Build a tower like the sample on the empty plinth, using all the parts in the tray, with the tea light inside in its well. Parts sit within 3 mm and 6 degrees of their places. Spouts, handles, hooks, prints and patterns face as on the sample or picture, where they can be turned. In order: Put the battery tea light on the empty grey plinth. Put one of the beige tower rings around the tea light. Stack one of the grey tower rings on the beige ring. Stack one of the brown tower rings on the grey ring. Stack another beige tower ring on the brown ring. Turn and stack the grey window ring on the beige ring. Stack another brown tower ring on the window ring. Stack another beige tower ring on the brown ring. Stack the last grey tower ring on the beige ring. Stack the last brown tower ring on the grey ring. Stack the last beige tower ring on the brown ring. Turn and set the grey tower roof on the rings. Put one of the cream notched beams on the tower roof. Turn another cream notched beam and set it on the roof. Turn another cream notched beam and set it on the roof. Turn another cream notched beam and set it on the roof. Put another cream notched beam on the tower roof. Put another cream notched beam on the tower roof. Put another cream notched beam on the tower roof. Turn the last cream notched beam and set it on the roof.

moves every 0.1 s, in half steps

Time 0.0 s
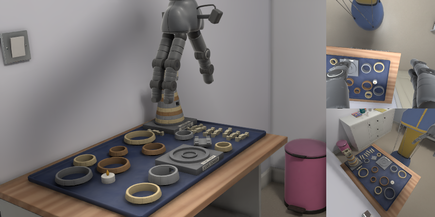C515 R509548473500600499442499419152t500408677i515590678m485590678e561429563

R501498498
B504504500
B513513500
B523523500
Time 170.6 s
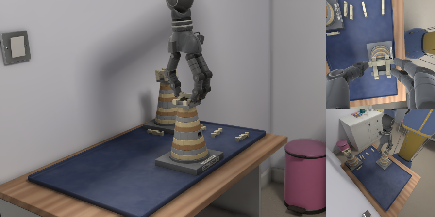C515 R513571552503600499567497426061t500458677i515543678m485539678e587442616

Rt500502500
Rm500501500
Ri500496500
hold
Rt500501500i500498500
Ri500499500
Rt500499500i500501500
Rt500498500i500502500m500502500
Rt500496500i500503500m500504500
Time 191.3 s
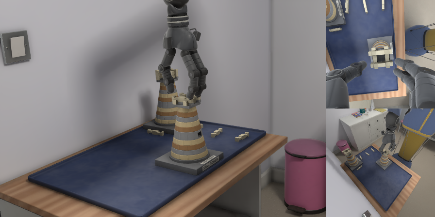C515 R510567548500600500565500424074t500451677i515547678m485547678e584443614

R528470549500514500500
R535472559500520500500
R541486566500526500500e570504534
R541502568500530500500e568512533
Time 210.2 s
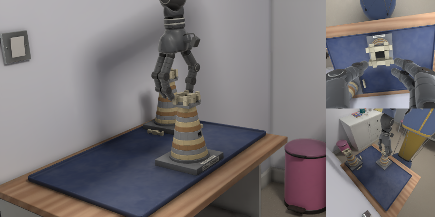C515 R507570554500600500426500433065t500455677i515545678m485540678e586442615

Rt500496500i500503500m500506500
Ri500501500
R501496498m500504501
R500486500
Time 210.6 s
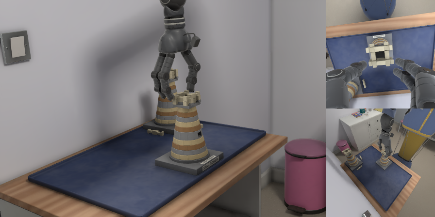C515 R507569554500600500426500433074t500451677i515548678m485547678e586442615

R499478502
R495478512502504500500
R492482525502508500500
R486488536500512500500e515498509
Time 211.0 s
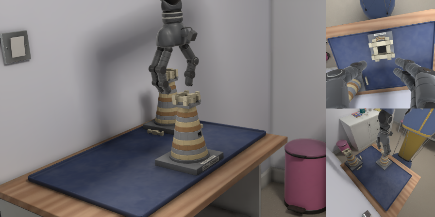C515 R505565558500600500423500436074t500451677i515548678m485548678e588440616

R485498547500516500500e515504511
R482514554500522500500e510520514
R479528557500528502500e504536516
R480536554502532501500e499540515
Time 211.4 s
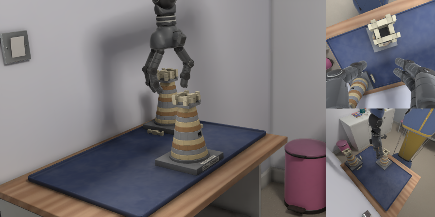C515 R500570571500600500412500452074t500451677i515548678m485548678e590443618

R484540551502534500500e499536513
R483540549500534500500
R483540549500534502500
R483538549502534501500
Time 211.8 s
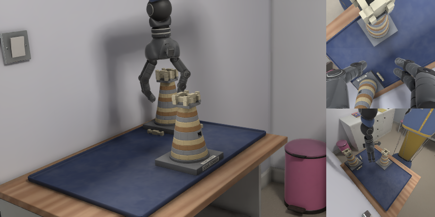C515 R497578581501600499404500473074t500451677i515548678m485548678e590451621

R483538547502534501500
R483540547502534501500
R483540547502534501500e493536506
R483538547502534501500e491536504
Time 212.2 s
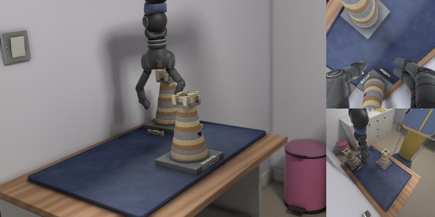C515 R492589594500600500400500503074t500451677i515548678m485548678e588459622

R483538549500534500500e491540504
R484540551500534500500
R484544551502532501500
R483546549502530501500
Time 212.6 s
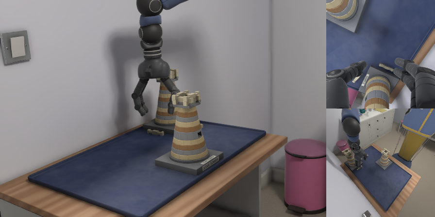C515 R488599606501600499404501529074t500451677i515548678m485548678e586468623

R485546547502526501500
R487542540502522501500
R489536531502516501500e484532496
R493530520500510502500e486522495
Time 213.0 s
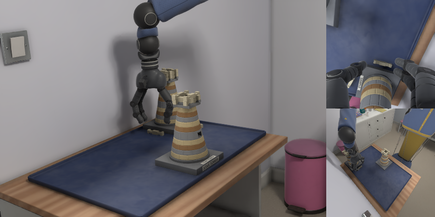C515 R485609615501600500410501543074t500451677i515548678m485548678e584476623

R495518512500504502500e491522498
R499508504e496514499
Re495506497
hold
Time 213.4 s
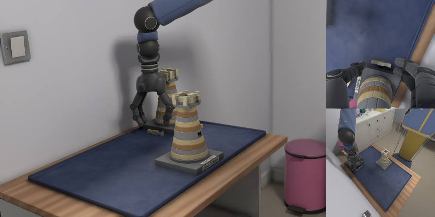C515 R484611616500600500410500544074t500451677i515548678m485548678e583478623

hold
R500496498
R500498498500502500500
hold
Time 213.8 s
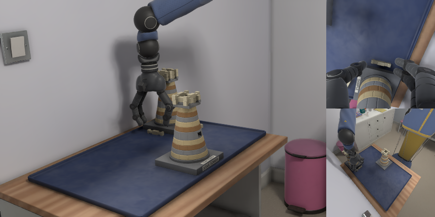C515 R484611616500600500410500544074t500451677i515548678m485548678e583478623

hold
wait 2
R502506500502498500500
R502516500
R500526500
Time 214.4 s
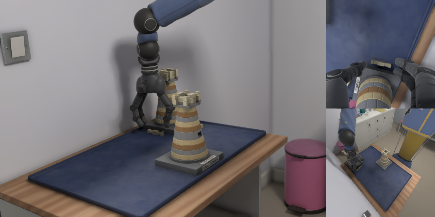C515 R484613616500600500410500544074t500451677i515548678m485548678e583479623

R500530500
R501524498
R501514498t500504500i500496500m500496500
R501506498t500505500i500495500m500495500
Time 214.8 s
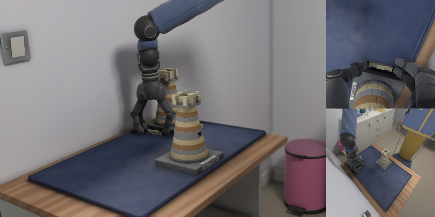C515 R484619617500600500410500544074t500451677i515548678m485548678e582483622

R501502498t500505500i500495500m500495500
Rt500501500i500499500m500499500
Rt500505499i500497500m500496499
Rt500508499i500494500m500494499
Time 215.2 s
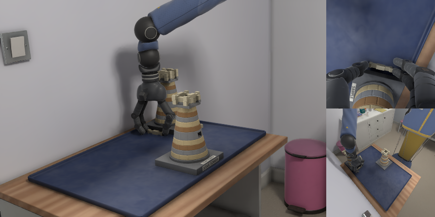C515 R484620617500600500410500544065t500456677i515543678m485543678e582483622

Rt500508499i500494499m500493499
Rt500508499i500494499m500492499
Rt500506499i500498499m500493499
R501494496t500503499i500501500m500495499
R502486491t500502500
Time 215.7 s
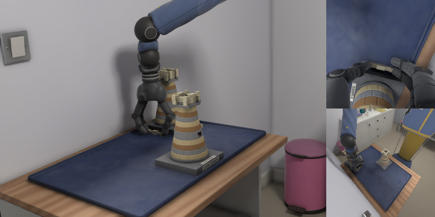C515 R484620617500600500410500544059t500459677i515537677m485543678e582483622

R504474483i500503501m500496500
R507458471t500502500
R511446462t500502500e511468503
R517432451e511462503
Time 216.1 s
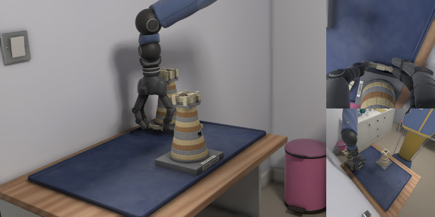C515 R486612611500600501410500544061t500458677i515539678m485543678e584478623

R520422439i500501500e513460503
R521418433e513458501
R519418427t500502500m500497500e512460499
R519416427e510458498
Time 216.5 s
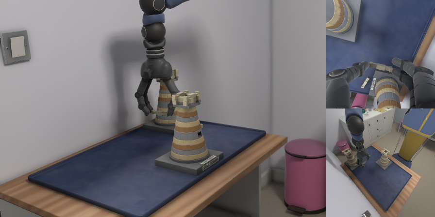C515 R491594597499600501410499544062t500457677i515540678m485543679e588467624

R522418429e509456496
R521416427498502499500e507458494
R521418427e500438484
R521420425e496424476
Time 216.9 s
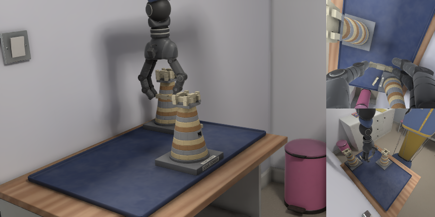C515 R496577582499600500410499544062t500457677i515540678m485543679e591455623

R524424420e497438478
R525436416500502498500
R524450414
R526470411
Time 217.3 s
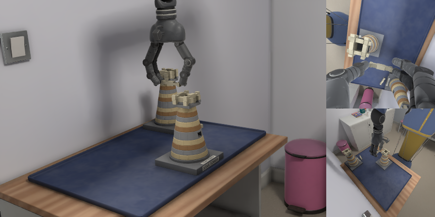C515 R502563564499600501411499545062t500457677i515540678m485543679e590444618

R526484411e478490485
R522498422e476496485
R519504434e476504487
R515510453e484512496
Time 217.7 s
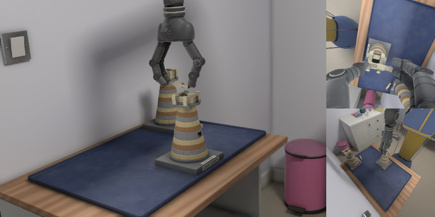C515 R507562549500600501411500545062t500457677i515540678m485543679e585442615

R509508469e488524503
R504504483
hold
hold
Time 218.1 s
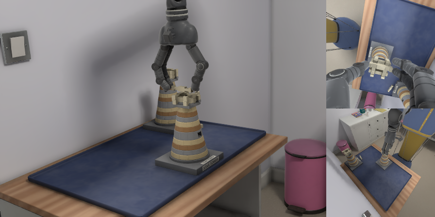C515 R508563544500600500411500545062t500457677i515540678m485543679e583445615

hold
hold
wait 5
R501506496e498526509
R499514496e498544515
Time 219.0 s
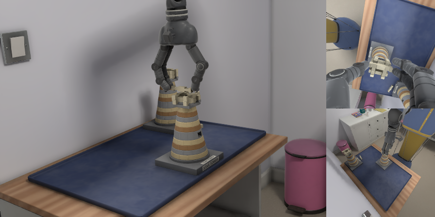C515 R508563544500600500411500545062t500457677i515540678m485543679e583447615

R499514496e499536513
R499510496
R501508496
R501508496
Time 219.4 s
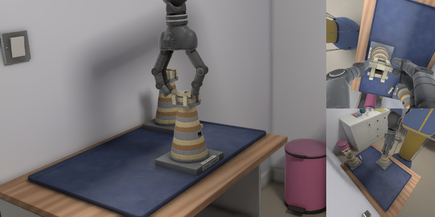C515 R508567544500600500411500545062t500457677i515540678m485543679e582451616

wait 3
Rt500501500m500498500
Rm500499500
R501496498t500499500i500501500m500501500
Rt500498500i500503500m500502500
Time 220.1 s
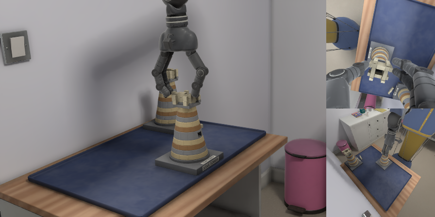C515 R508568544500600500411500545063t500457677i515540678m485544679e582452616

Rt500496500i500504500m500504500
Rt500495500i500505500m500505500
Ri500505500m500502500
Rt500497499
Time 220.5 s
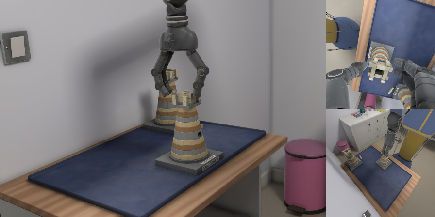C515 R508567544500600500411500545071t500453677i515545678m485548679e582452617

R500490502e509488502
R502482510m500500499e514472499
R506478523500496500500e525462500
R509480537500492500500e535470508
